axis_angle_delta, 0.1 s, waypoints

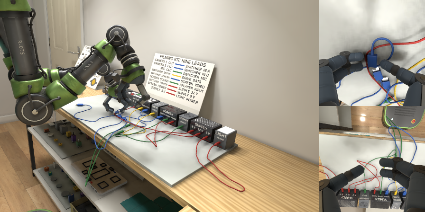R 371 -370 177, 0 0 -100, -17 98 0, 28, tips 0 -23 130, 12 22 131, -12 22 131. L 522 -61 23, -1 0 -100, 75 -66 0, 30, tips 0 24 129, 12 -23 130, -12 -23 130. Base. Camera -102 -966 447, 68 66 -33, 71 -70 7

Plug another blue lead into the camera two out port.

right position: 0.0 -0.1 0.0; rotation: -0.29 -0.35 0.89 0.2; gripper: 2.8; thumb: 0.0 0.0 0.0; index: 0.0 0.0 0.0; middle: 0.0 0.0 0.0
left position: 0.0 0.0 -0.3; rotation: -0.38 -0.90 -0.23 0.1; gripper: 3.0; thumb: 0.0 0.0 0.0; index: 0.0 0.0 0.0; middle: 0.0 0.0 0.0
base: 0.0 0.0 0.0
